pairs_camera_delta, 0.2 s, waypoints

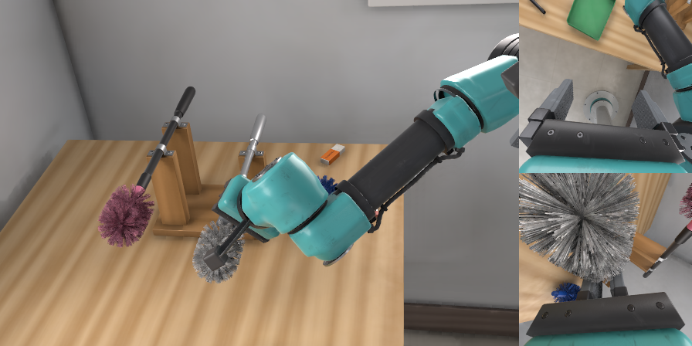R -42 72 1016, -40 25 88, -81 -54 -22, 15. L 300 -3 690, -35 71 62, 6 -64 76, 94. Camera 1575, -10 -80 -59

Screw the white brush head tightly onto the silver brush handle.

R: position x=+1 y=+1 z=+0 rotation rx=+1.4 ry=-4.0 rz=+6.2 grip=-14
